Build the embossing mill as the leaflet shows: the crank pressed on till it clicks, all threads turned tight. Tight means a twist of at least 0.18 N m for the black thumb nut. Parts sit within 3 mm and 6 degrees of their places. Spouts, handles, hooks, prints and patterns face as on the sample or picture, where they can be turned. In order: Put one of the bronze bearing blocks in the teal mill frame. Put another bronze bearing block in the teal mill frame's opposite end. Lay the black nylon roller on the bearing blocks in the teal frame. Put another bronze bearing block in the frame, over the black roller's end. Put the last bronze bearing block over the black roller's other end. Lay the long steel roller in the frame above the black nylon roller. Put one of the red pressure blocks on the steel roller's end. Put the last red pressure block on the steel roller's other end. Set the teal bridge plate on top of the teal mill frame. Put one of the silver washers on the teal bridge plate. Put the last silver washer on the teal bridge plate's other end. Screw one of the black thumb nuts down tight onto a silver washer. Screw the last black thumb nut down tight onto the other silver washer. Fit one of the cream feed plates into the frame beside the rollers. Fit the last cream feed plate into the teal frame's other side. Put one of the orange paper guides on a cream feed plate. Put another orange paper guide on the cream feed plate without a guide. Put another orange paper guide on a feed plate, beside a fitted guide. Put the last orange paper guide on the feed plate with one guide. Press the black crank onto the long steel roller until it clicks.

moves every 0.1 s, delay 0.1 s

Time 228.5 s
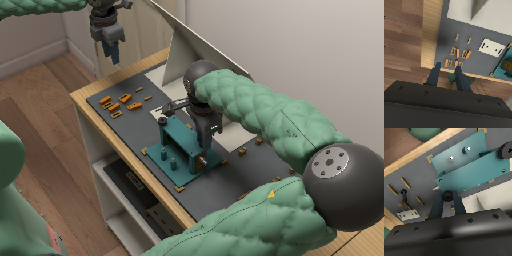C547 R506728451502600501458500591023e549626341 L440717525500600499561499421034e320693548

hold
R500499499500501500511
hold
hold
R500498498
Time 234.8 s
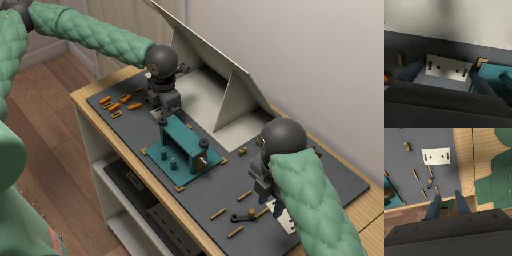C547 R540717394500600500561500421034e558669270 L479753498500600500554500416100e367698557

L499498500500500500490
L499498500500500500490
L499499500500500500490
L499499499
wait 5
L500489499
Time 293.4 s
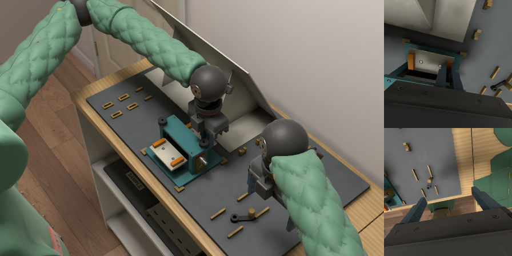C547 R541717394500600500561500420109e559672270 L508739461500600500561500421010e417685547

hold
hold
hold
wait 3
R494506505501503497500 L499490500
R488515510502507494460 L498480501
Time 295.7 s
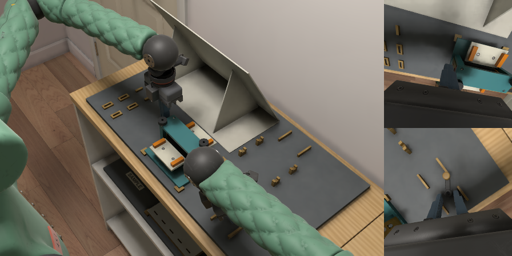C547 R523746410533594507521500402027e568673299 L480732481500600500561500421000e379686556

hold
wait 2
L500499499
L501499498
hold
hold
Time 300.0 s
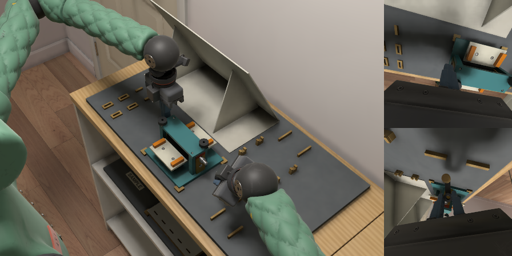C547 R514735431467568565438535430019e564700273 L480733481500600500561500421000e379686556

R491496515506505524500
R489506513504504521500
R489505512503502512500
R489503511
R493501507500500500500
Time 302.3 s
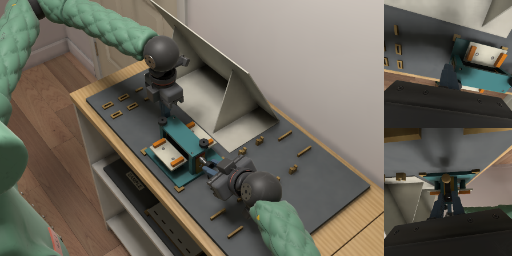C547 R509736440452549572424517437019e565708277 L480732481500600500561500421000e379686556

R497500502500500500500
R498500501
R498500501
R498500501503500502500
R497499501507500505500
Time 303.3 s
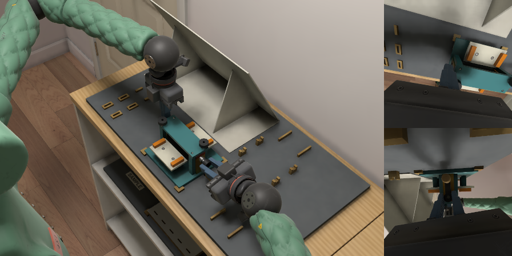C547 R507736442447533578422517440019e564718276 L480732481500600500561500421000e379686555

hold
R497498501 L501499497
R496498503 L503499495
R496499504 L503499495
R496499504 L501499497
R495499504 L501498497
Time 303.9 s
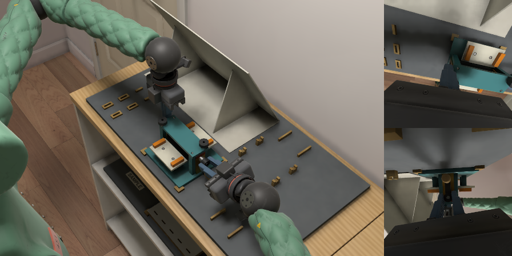C547 R506736443447533578422517440019e564719277 L481733479500600500561500421000e381685555

R494498505
L502499497499500499500
R494499505
hold
hold
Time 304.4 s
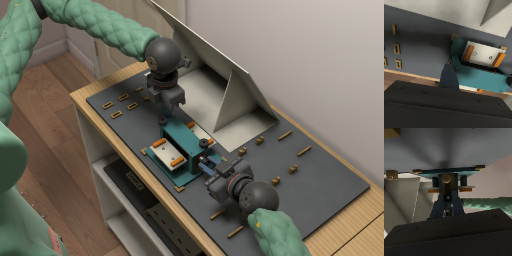C547 R506736443447534578422517440019e564718278 L481732479499600501561501421000e382685555

R493499507 L503499495
R491499509e504500516 L503499494
L504499494
hold
R491499509
hold
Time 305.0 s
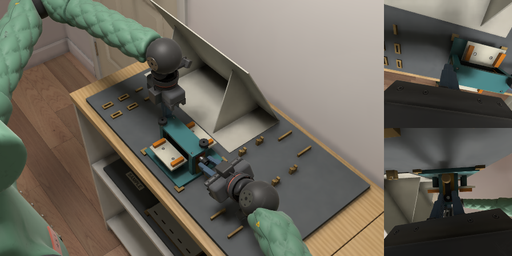C547 R506736443447534578422517440019e564717278 L481732479499600502561502421000e382684555

hold
R489499511 L504499493
R488499513 L505499492
hold
hold
R491499509501500501500 L504499494
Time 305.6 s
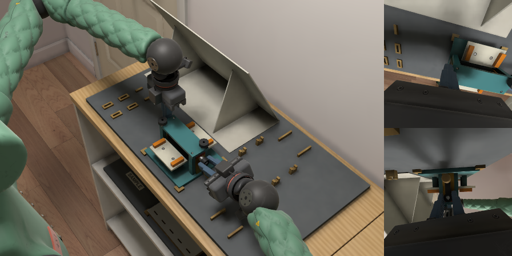C547 R506736443447534578422517440019e565717278 L481732479498600503561503421000e383684555

R493499506 L502499496
R496499502 L500499498
R498499500 L499499500
R499498499 L498499501
hold
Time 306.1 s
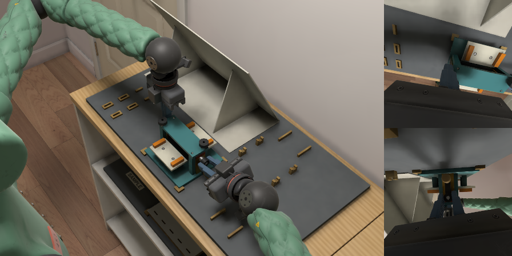C547 R506736443447534578422517440019e564717278 L481732480500600501561501421000e381685555

hold
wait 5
R499498499
R500498499
R500498498
hold
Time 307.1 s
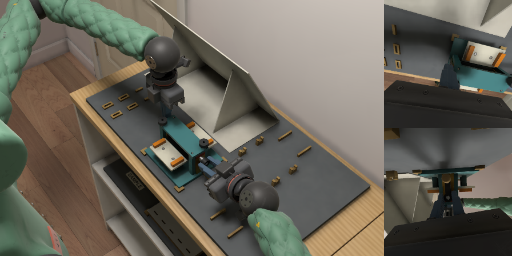C547 R506736443447534578422517440019e564718277 L481733480500600500561500421000e380685556

R499499500500500500500
hold
hold
R499498499
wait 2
R498498500501500500500
R498498500501500500510 L499499500
R498498500501500500509
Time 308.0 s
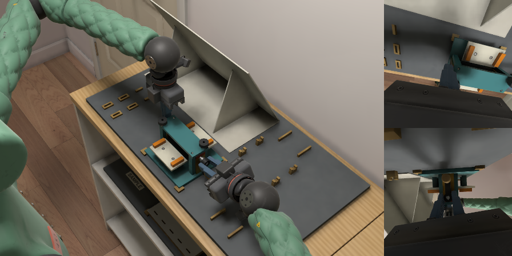C547 R506736443447534578422517440019e564718277 L481733480500600500561500421000e380685556

hold
hold
R500498499 L498497501
R504495493 L495492505
R508491486 L490485510
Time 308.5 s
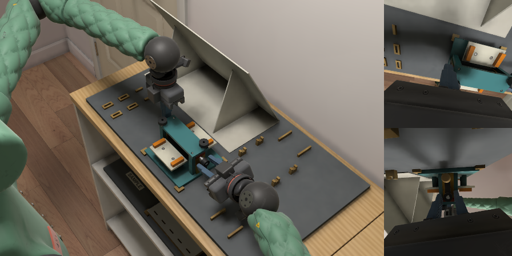C547 R507736443447533578422517440028e564718276 L480732480500600500561500421000e379685556

R513484478 L485475516
R517478475500499500522 L483469520500500500540
R517476476 L484469520
R515478481 L486472517
R511482486 L489478513
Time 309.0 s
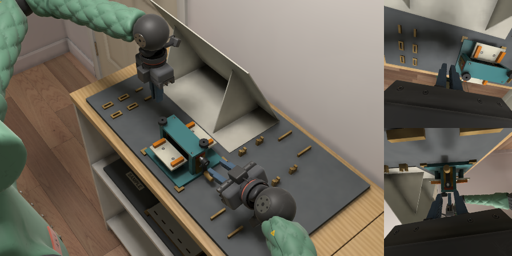C547 R514728432447533578422517439028e559717265 L474721489501600500561499421019e368683556

R508487490 L492484510
R503492495 L496492505
R501496498
hold
L499499499
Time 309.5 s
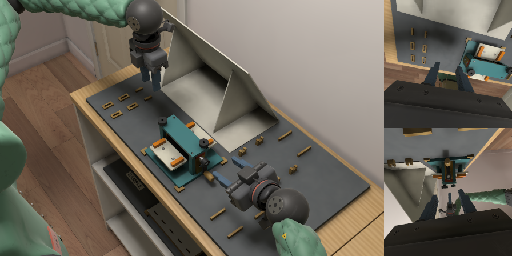C547 R518722428447533578422517439050e557715260 L471714493500600500561500421040e363682555

hold
hold
hold
hold
hold
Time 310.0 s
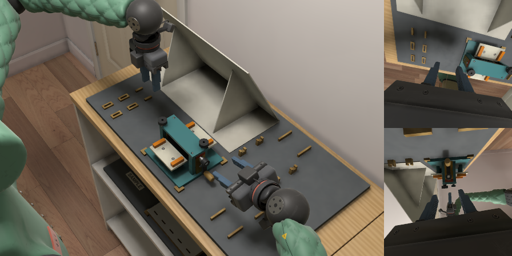C547 R518723428447533578422517439050e557715260 L471714493500600500561500421040e363682555

hold
hold
hold
hold
hold
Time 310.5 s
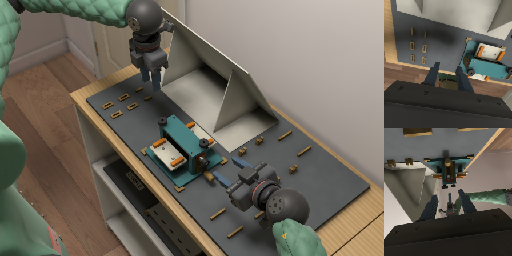C547 R518723428447533578422517439050e557715260 L471714493500600500561500421040e363682555

done
